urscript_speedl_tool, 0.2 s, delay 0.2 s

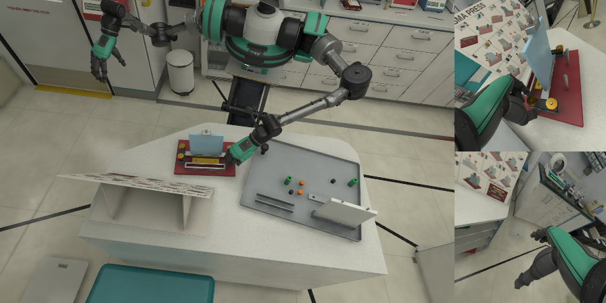R -406 647 792, 0 100 1, -45 1 -89, 96, tips 15 -12 123, 21 106 124, 4 106 125, -13 107 122, -28 104 102. L 84 812 515, -15 98 15, 81 4 58, 16, tips 15 -27 124, 14 -72 126, 7 -43 74, -10 -40 66, -21 -39 59. Base. Camera 868, 7 83 55, 100 -8 0

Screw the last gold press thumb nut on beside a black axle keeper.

speedl(in_tool([0.000, 0.000, 0.000, 0.00, 0.00, 0.00]), a=5) # right
rq_move(0) # right
set_thumb([0.000, 0.000, 0.000]) # right
set_index([0.000, 0.000, 0.000]) # right
set_middle([0.000, 0.000, 0.000]) # right
set_ring([0.000, 0.000, 0.000]) # right
set_little([0.000, 0.000, 0.000]) # right
speedl(in_tool([0.010, -0.031, 0.004, 0.00, 0.00, 0.00]), a=5) # left
rq_move(212) # left
set_thumb([0.000, 0.000, 0.000]) # left
set_index([0.000, 0.000, 0.000]) # left
set_middle([0.000, 0.000, 0.000]) # left
set_ring([0.000, 0.000, 0.000]) # left
set_little([0.000, 0.000, 0.000]) # left
set_base([0.000, 0.000, 0.00])
